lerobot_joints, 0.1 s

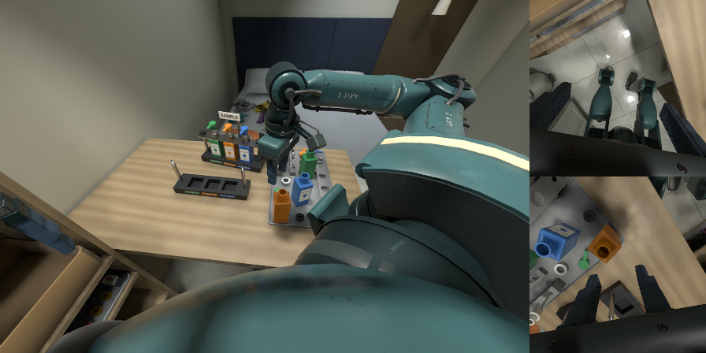R joints 106 85 -94 137 -80 96 -140, 293 -310 233, 0 1 -100, -22 97 1, 44. L joints 155 26 -132 120 -39 67 -119, 334 112 331, 0 0 -100, 0 -100 0, 110. Torso joints 415. Base. Head -45 45. Camera 87 -58 545, 50 -50 -71, -71 -71 0
{"right_j1.pos": 105.8, "right_j2.pos": 85.0, "right_j3.pos": -93.9, "right_j4.pos": 136.9, "right_j5.pos": -80.2, "right_j6.pos": 96.5, "right_j7.pos": -140.5, "right_grip.pos": 40, "left_j1.pos": 154.6, "left_j2.pos": 26.2, "left_j3.pos": -131.6, "left_j4.pos": 119.7, "left_j5.pos": -39.4, "left_j6.pos": 66.9, "left_j7.pos": -119.5, "left_grip.pos": 100, "t1.pos": 414.9, "forward.pos": 0.0, "left.pos": 0.0, "turn_left.pos": 0.0, "pan.pos": -45.1, "tilt.pos": 44.9}

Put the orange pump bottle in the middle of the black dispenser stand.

{"right_j1.pos": 102.1, "right_j2.pos": 90.1, "right_j3.pos": -96.2, "right_j4.pos": 137.1, "right_j5.pos": -86.0, "right_j6.pos": 93.5, "right_j7.pos": -147.3, "right_grip.pos": 40, "left_j1.pos": 154.6, "left_j2.pos": 26.1, "left_j3.pos": -131.6, "left_j4.pos": 119.7, "left_j5.pos": -39.5, "left_j6.pos": 66.9, "left_j7.pos": -119.5, "left_grip.pos": 100, "t1.pos": 415.0, "forward.pos": 0.1, "left.pos": 0.0, "turn_left.pos": 0.0, "pan.pos": -44.9, "tilt.pos": 44.9}
